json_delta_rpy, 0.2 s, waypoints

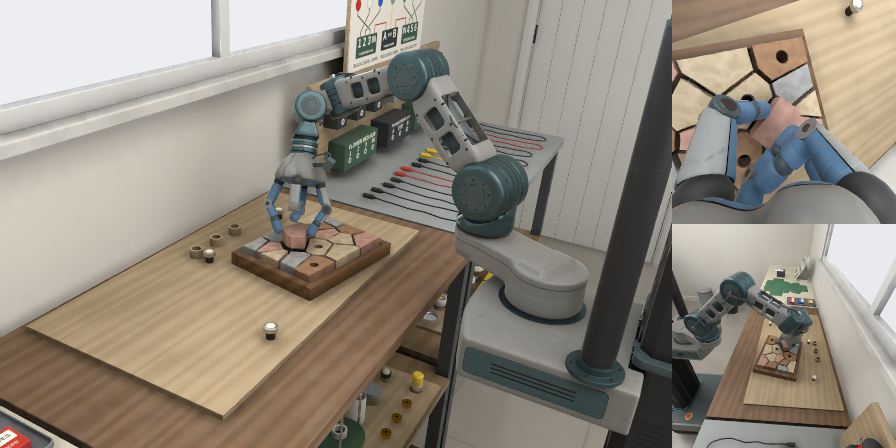R 593 5 97, -16 44 -88, 94 35 0, 50, tips 0 -36 158, -23 0 97, 0 33 159, 15 0 130. Base. Camera -81 1128 719, 41 -81 -42, -88 -48 6

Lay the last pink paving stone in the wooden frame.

{"arm": {"position": {"x": 0.2, "y": 0.8, "z": -0.3}, "grip": 0.22, "thumb": {"thumb_x": 0.0, "thumb_y": 10.5, "thumb_z": -3.3}, "index": {"index_x": -0.6, "index_y": 0.0, "index_z": 2.0}, "middle": {"middle_x": 0.0, "middle_y": -19.3, "middle_z": -7.6}, "ring": {"ring_x": 2.5, "ring_y": 0.0, "ring_z": -2.6}}}
